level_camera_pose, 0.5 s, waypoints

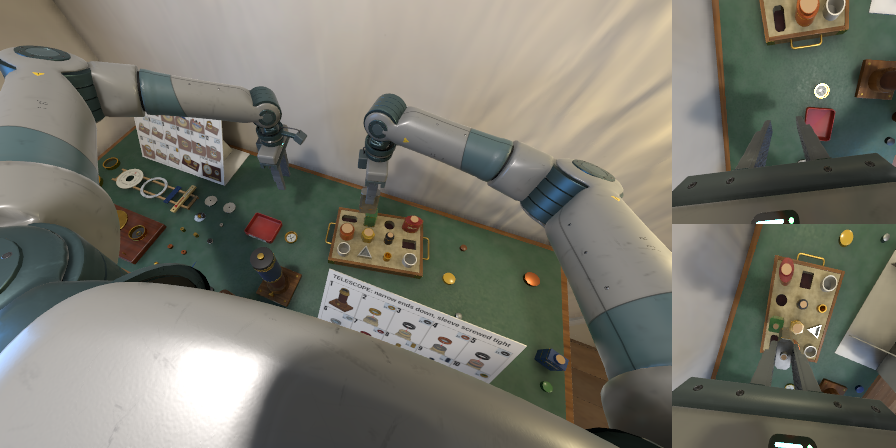R 99 592 431, 0 100 -1, -13 0 -99, 26. L -168 635 525, 0 100 0, -17 0 -99, 45. Base. Camera 812, 0 87 49, 100 0 0
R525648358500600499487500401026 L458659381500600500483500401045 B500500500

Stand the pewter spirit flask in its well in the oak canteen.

R512669367500600500486500401000 L458659381500600500482500402045
